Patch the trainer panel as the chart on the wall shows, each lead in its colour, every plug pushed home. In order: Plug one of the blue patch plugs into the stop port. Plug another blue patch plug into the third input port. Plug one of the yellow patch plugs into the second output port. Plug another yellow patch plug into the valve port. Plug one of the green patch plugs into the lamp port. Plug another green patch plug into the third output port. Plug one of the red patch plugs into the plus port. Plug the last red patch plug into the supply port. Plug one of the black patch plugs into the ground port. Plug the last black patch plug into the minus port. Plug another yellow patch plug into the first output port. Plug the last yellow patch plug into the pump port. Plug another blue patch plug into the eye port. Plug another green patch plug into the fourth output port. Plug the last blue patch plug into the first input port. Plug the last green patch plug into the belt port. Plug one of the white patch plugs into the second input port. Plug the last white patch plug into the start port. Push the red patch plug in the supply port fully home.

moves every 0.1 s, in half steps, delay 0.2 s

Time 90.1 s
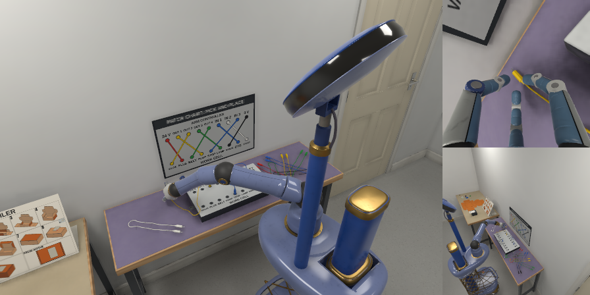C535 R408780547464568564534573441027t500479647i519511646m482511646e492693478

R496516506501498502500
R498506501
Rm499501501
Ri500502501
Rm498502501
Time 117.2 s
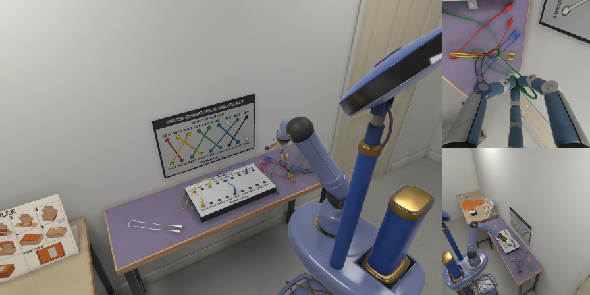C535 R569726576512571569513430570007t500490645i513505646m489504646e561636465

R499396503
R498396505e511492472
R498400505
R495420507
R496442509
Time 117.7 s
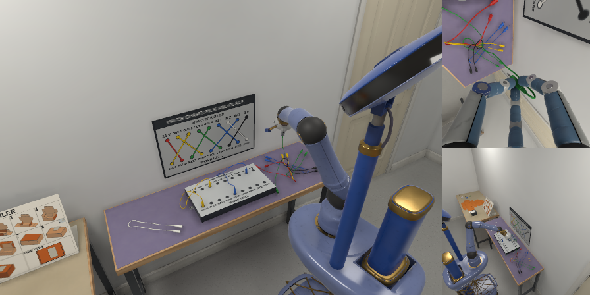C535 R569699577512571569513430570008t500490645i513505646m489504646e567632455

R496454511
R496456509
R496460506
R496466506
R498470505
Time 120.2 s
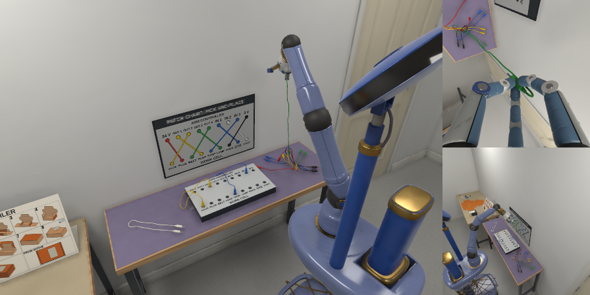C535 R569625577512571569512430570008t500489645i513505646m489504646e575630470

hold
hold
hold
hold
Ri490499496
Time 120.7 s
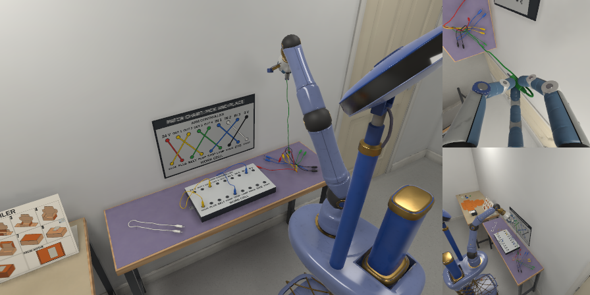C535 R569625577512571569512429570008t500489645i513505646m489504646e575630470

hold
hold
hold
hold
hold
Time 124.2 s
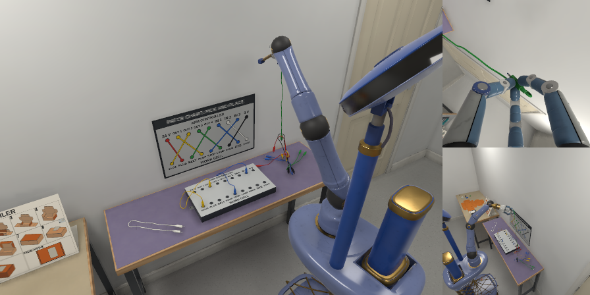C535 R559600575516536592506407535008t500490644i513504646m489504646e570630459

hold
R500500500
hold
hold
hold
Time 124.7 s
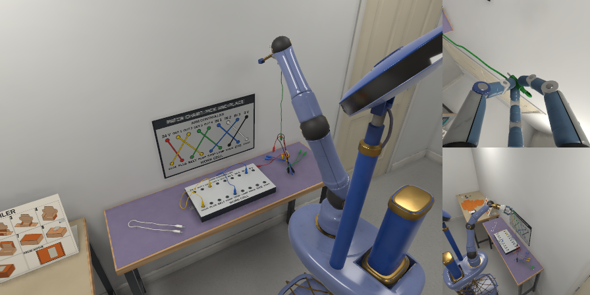C535 R559600575516536592506407535008t500490644i513505646m489504646e570630459

hold
Rm509499496
hold
hold
Rm509500496
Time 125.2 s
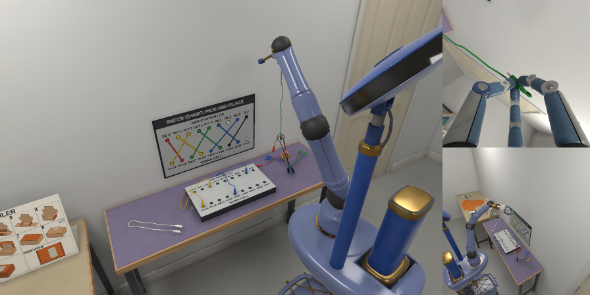C535 R559600575516536592506407535008t500490644i513505646m489504646e570630459

hold
hold
Ri491499496
hold
Rt500500501
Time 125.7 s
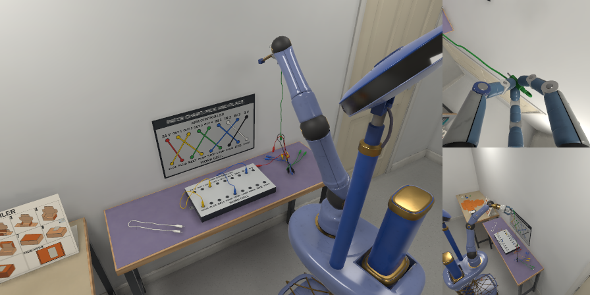C535 R559600575516536592506407535007t500490644i513505646m489504646e570630459

hold
Ri492499497
Rt500500499
R524498504
R556496510i491499496
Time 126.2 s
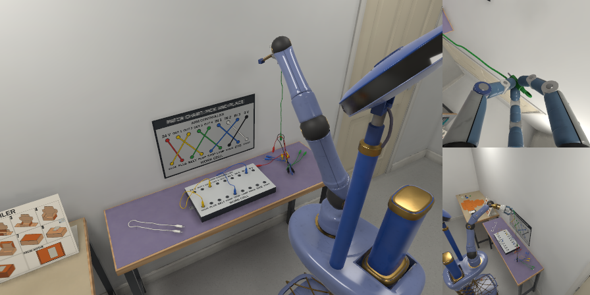C535 R559600575516536592506407535007t500490645i513505646m489504646e570630459

R581494513m509500496
R584494516t500501500i492498497m507498497
R582494517
R581494515
R583496514m508498497
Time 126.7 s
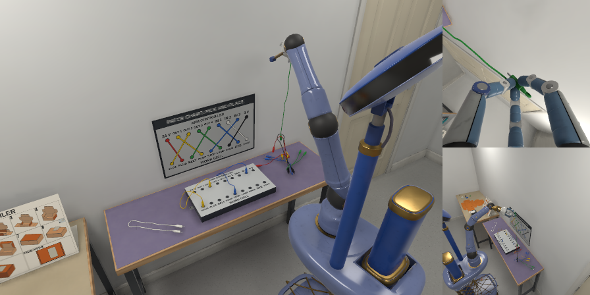C535 R573599578516536592506407535008t500490644i513505646m489504646e577627458

R583494514t500502500
R581494515500502500500
R581494515t500502499m509499496
R581494515t500502499i492498497
R582496517m509498496
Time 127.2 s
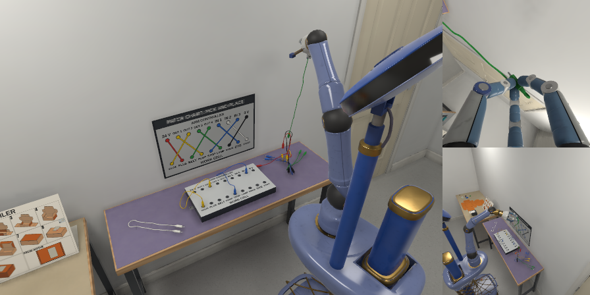C535 R595598582516536592507407536007t500490645i513505646m489503646e589624459

R582494517
R581494515
R559496511
R525498505
hold
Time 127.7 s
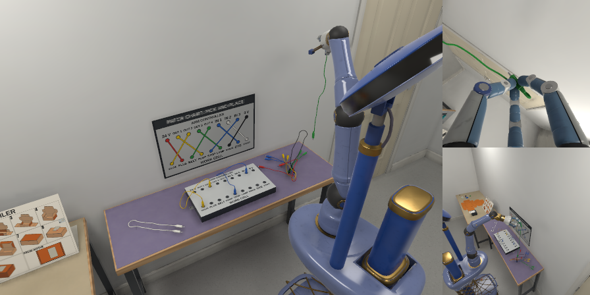C535 R617597586517536592507407535007t500491644i513505646m489503646e599623464

hold
hold
hold
hold
hold
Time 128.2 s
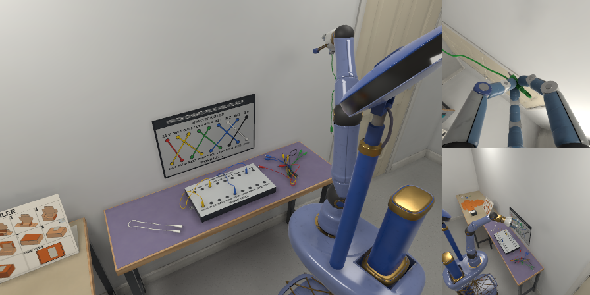C535 R620597587517536592507407535007t500491644i513505646m489503646e599624465

hold
hold
hold
hold
hold
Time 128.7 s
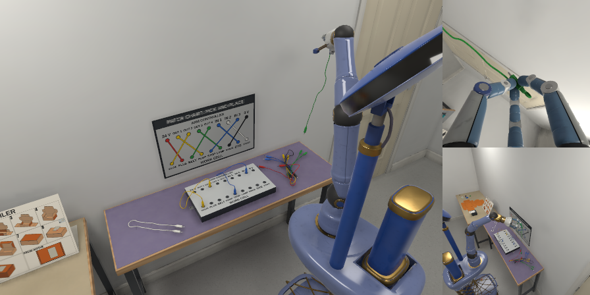C535 R620597587517536592507407535007t500491644i513505646m489503646e599624465

hold
hold
hold
hold
hold
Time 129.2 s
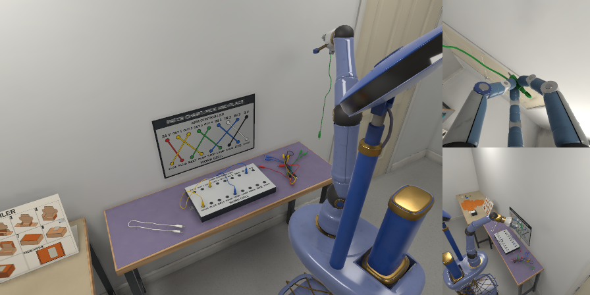C535 R620597587517536592507407535007t500491644i513505646m489503646e599624465

hold
hold
hold
hold
hold
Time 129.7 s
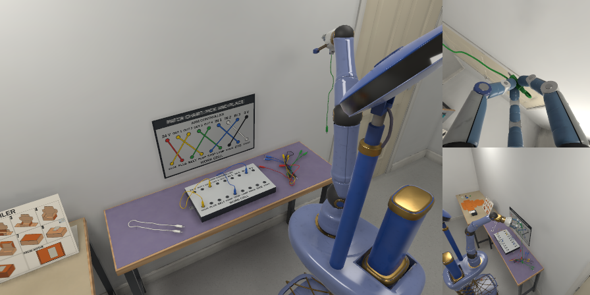C535 R620597587517536592507407535007t500491644i513505646m489503646e599624465

hold
hold
hold
hold
hold
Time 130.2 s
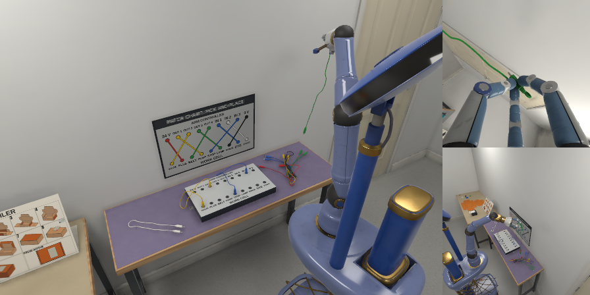C535 R620597587517536592507407535007t500491644i513505646m489503646e599624465

hold
hold
hold
hold
hold
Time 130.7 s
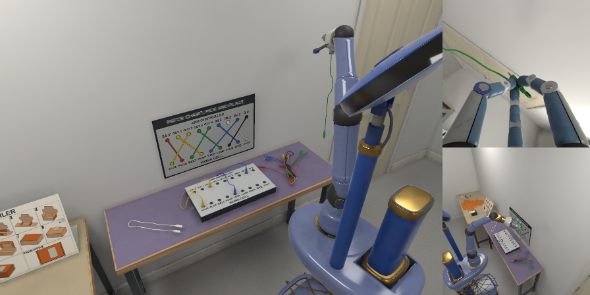C535 R620597587517536592507407535007t500491644i513505646m489503646e599624465

hold
hold
hold
hold
hold
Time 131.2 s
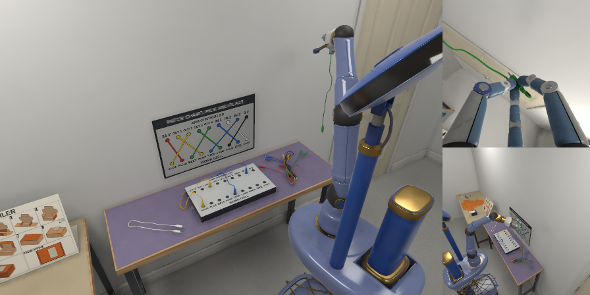C535 R620597587517536592507407535007t500491644i513505646m489503646e599624465

hold
hold
hold
hold
hold
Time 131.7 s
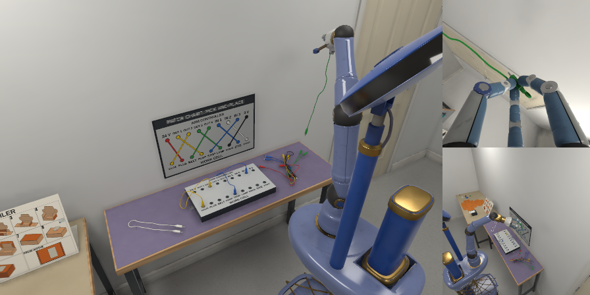C535 R620597587517536592507407535007t500491644i513505646m489503646e599624465

hold
hold
hold
hold
hold
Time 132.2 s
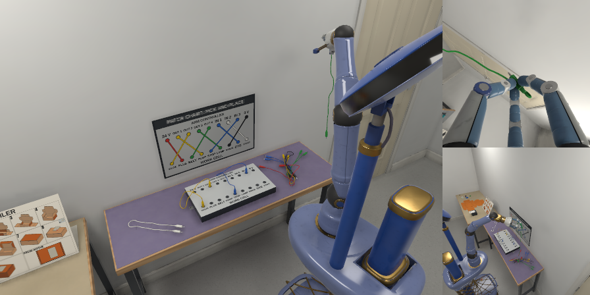C535 R620597587517536592507407535007t500491644i513505646m489503646e599624465

hold
hold
hold
hold
hold
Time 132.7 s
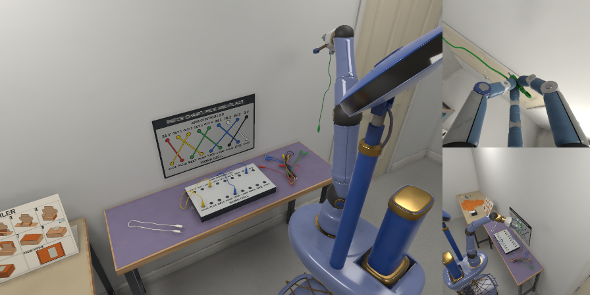C535 R620597587517536592507407535007t500491644i513505646m489503646e599624465

hold
hold
hold
hold
hold
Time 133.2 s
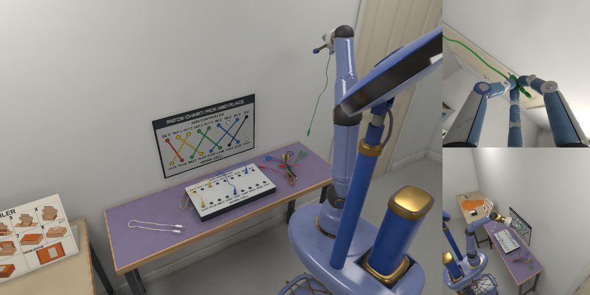C535 R620597587517536592507407535007t500491644i513505646m489503646e599624465

hold
hold
hold
hold
hold
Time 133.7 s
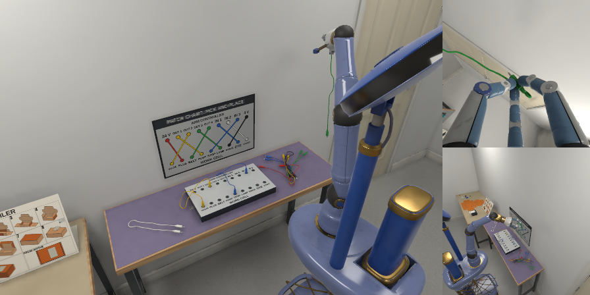C535 R620597587517536592507407535007t500491644i513505646m489503646e599624465

hold
hold
hold
hold
hold
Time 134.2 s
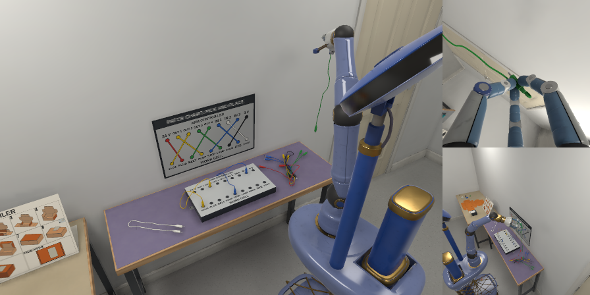C535 R620597587517536592507407535007t500491644i513505646m489503646e599624465

hold
hold
hold
hold
hold
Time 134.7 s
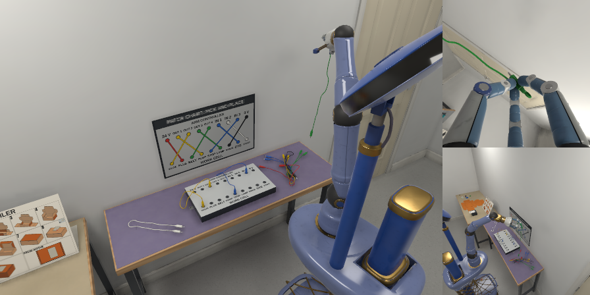C535 R620597587517536592507407535007t500491644i513505646m489503646e599624465

hold
hold
hold
hold
hold
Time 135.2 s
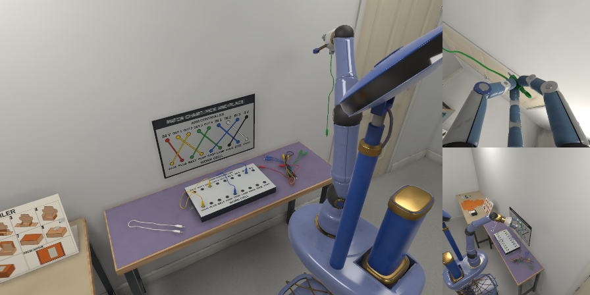C535 R620597587517536592507407535007t500491644i513505646m489503646e599624465

hold
hold
hold
hold
hold
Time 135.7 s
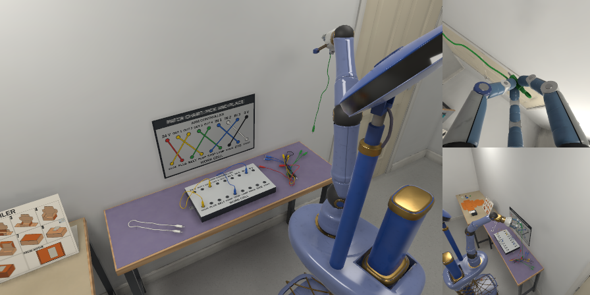C535 R620597587517536592507407535007t500491644i513505646m489503646e599624465

hold
hold
hold
hold
hold
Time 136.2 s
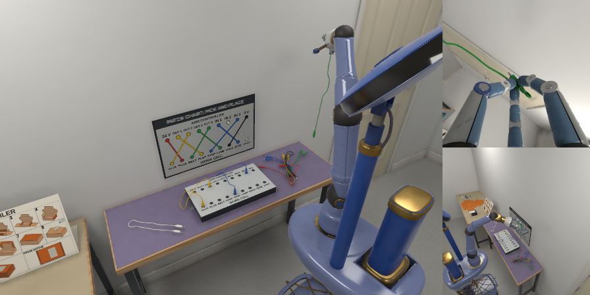C535 R620597587517536592507407535007t500491644i513505646m489503646e599624465

hold
hold
hold
hold
hold
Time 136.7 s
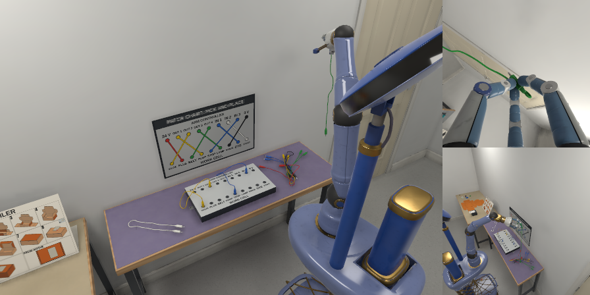C535 R620597587517536592507407535007t500491644i513505646m489503646e599624465

hold
hold
hold
hold
hold
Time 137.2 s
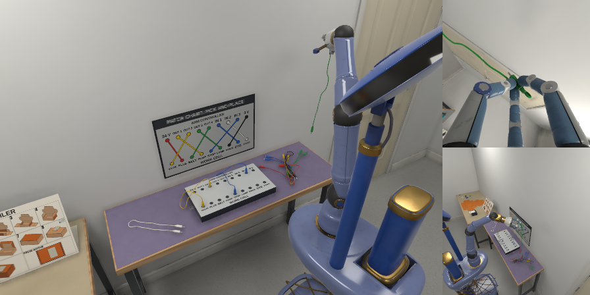C535 R620597587517536592507407535007t500491644i513505646m489503646e599624465

hold
hold
hold
hold
hold
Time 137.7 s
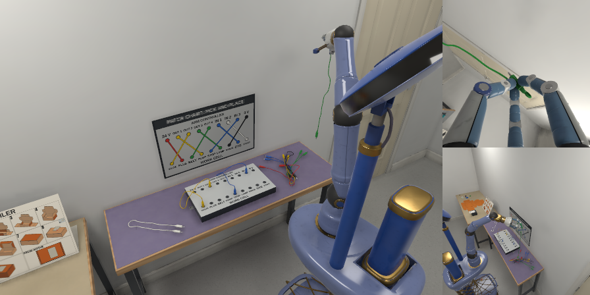C535 R620597587517536592507407535007t500491644i513505646m489503646e599624465

hold
hold
hold
hold
hold
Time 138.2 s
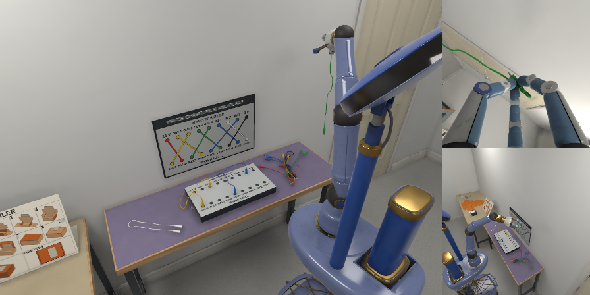C535 R620597587517536592507407535007t500491644i513505646m489503646e599624465

hold
hold
hold
hold
hold
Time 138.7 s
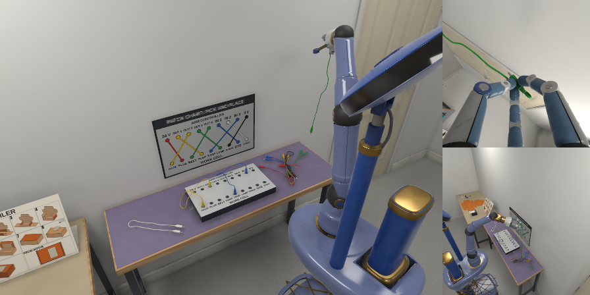C535 R620597587517536592507407535007t500491644i513505646m489503646e599624465

hold
hold
hold
hold
hold
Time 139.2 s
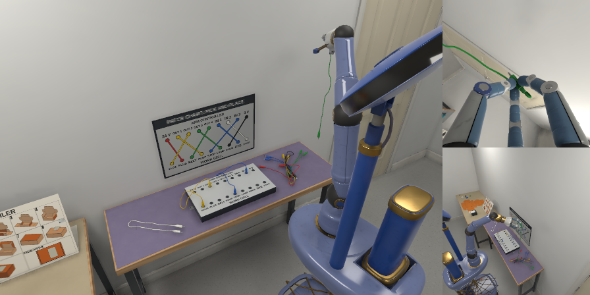C535 R620597587517536592507407535007t500491644i513505646m489503646e599624465

hold
hold
hold
hold
hold
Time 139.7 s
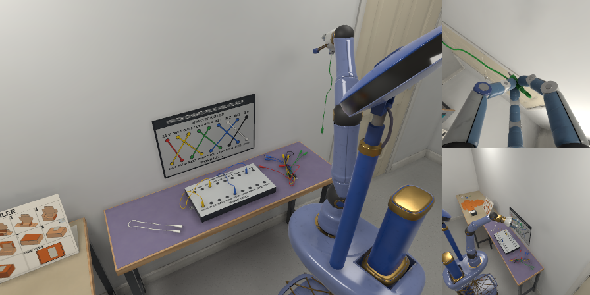C535 R620597587517536592507407535007t500491644i513505646m489503646e599624465

hold
hold
hold
hold
hold
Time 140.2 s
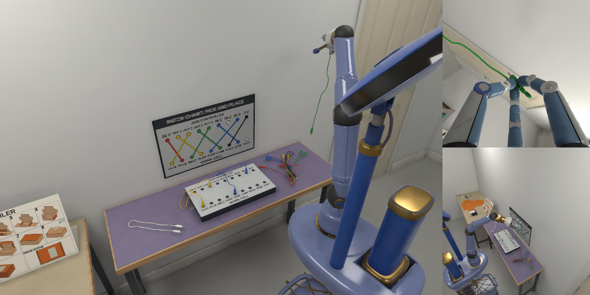C535 R620597587517536592507407535007t500491644i513505646m489503646e599624465

hold
hold
hold
hold
hold
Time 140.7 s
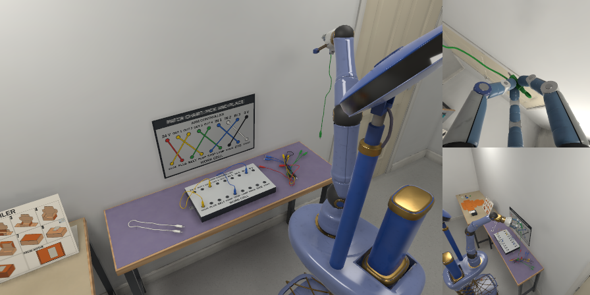C535 R620597587517536592507407535007t500491644i513505646m489503646e599624465

hold
hold
hold
hold
hold
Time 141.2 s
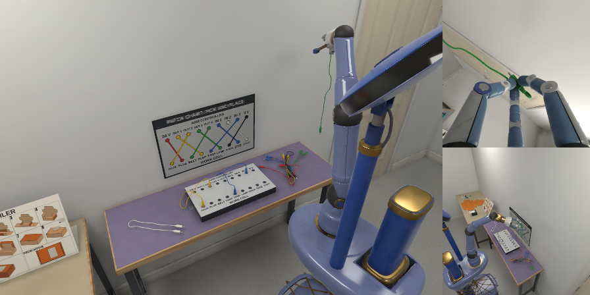C535 R620597587517536592507407535007t500491644i513505646m489503646e599624465

hold
hold
hold
hold
hold
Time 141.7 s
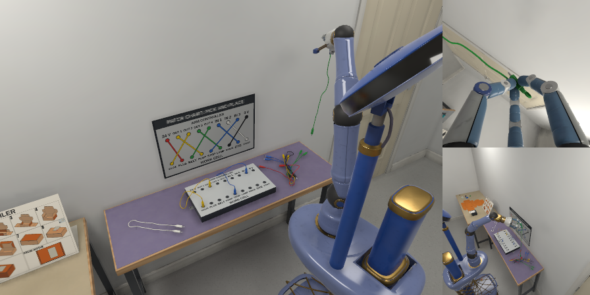C535 R620597587517536592507407535007t500491644i513505646m489503646e599624465

hold
hold
hold
hold
hold
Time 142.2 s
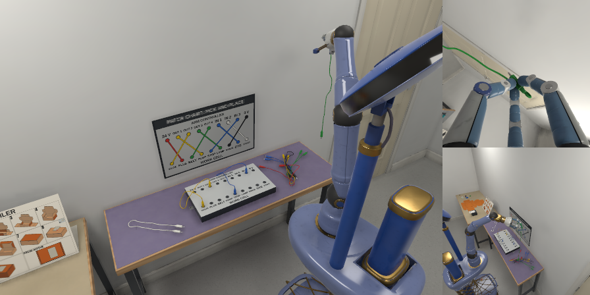C535 R620597587517536592507407535007t500491644i513505646m489503646e599624465

hold
hold
hold
hold
hold
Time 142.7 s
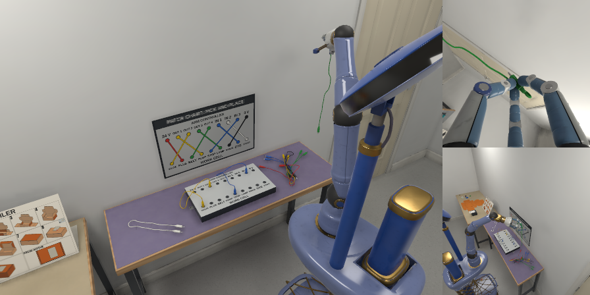C535 R620597587517536592507407535007t500491644i513505646m489503646e599624465

hold
hold
hold
R509530504494500501500
R515562508487500502500
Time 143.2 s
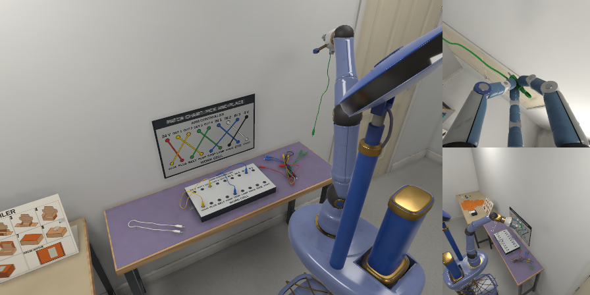C535 R620597587517536592507407535007t500491644i513505646m489503646e599624465

R519578511484500504500
R519578511484500504500
R518578509482500504500
R518574509481500503500
R518560509483500502500
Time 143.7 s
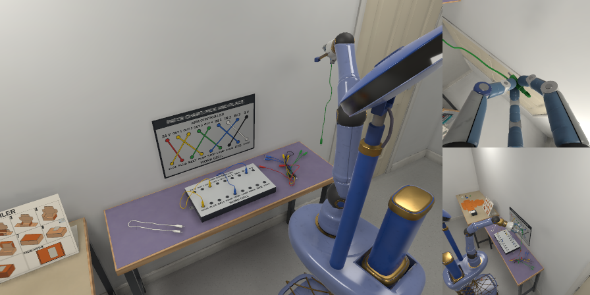C535 R623611589516545588508411544007t500491644i513505646m489503646e601623464

R516552510484500504500
R519564511484500504500
R519584511484500504500
R519598511484500504500
R518606509483500502500e486506521
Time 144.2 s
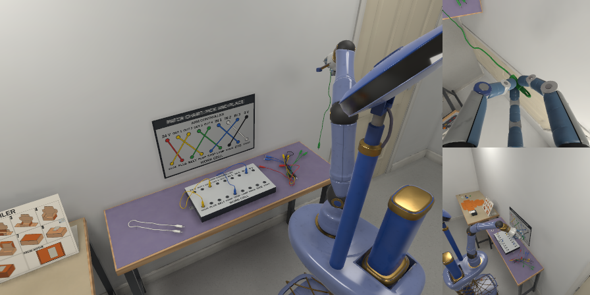C535 R628629591515558580511419557007t500491644i513505646m489503646e597625469

R519604511483500502500
R513598509484500504500
R503594501490506503500
R483590493496514500500
R450580480499522498500i491497496e456500475
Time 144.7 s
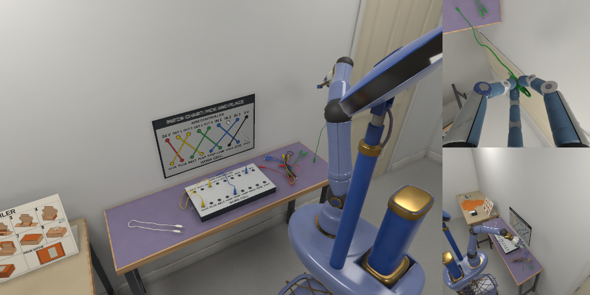C535 R632656594513569571512428568007t500491644i513505646m489503646e595626475

R426572472500528500500
R409558465502528499500
R405546463502526499500m509499496
R404540461502522499500
R404538461501518497500
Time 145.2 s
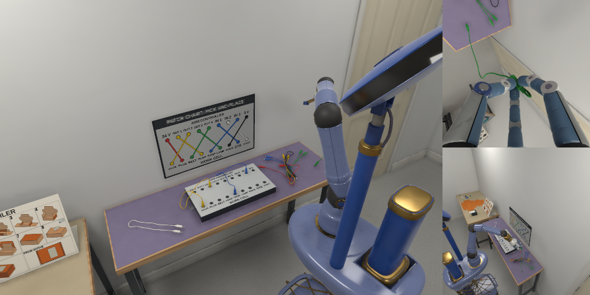C535 R619677588526570566525429565006t500491644i513505646m489503646e581627469

R404538461502516499500i491498496
R402538462502514499500
R402540462502512499500
R405540463502512499500
R408542463502510499500
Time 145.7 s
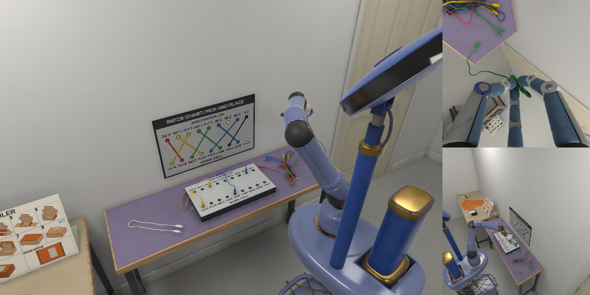C535 R597686579536568563534427559006t500491644i513505646m489503646e555639459

R408548463500506500500
R412558463496496502500
R416568462492486502500e482526460
R418572461492480502500
R412572459492478502500
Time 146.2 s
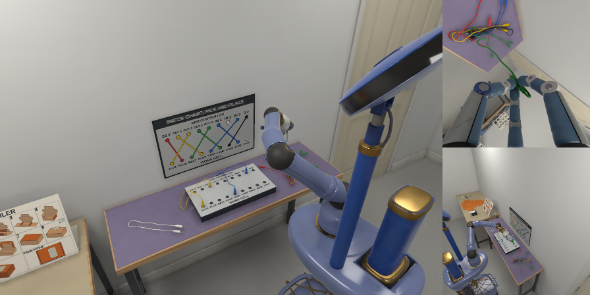C535 R570700568541567561537426556006t500491644i513505646m489503646e540653448

R410570458493476504500
R408570459493476504500
R408568459493476504500
R407566457493476504500
R411568457495474503500
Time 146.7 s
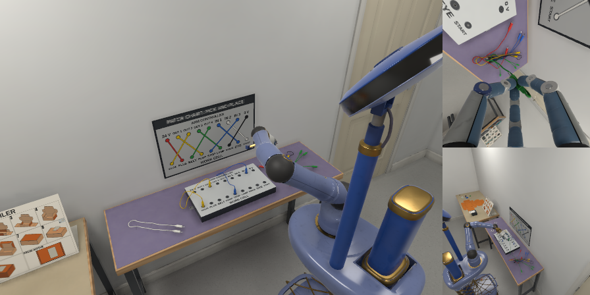C535 R547719557528571564526430566006t500491644i512505646m489503646e538657438

R410570458497472504500
R415576460497472504500
R421582463497472504500
R436594471499472503500
R452602479499476503500
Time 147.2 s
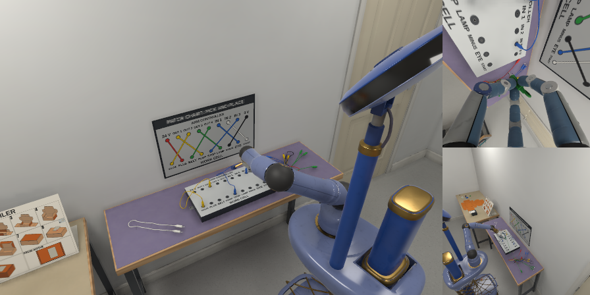C535 R525736547514574566513433573006t500491644i512505646m489503646e537662432

R471594488499484503500
R486576494499490503500
R496556497
R500536500
R500518500500500500500
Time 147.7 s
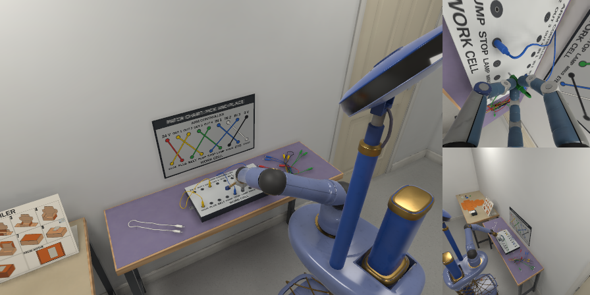C535 R511762540500574567500433574006t500491644i512505646m489503646e532668435

hold
hold
hold
hold
hold
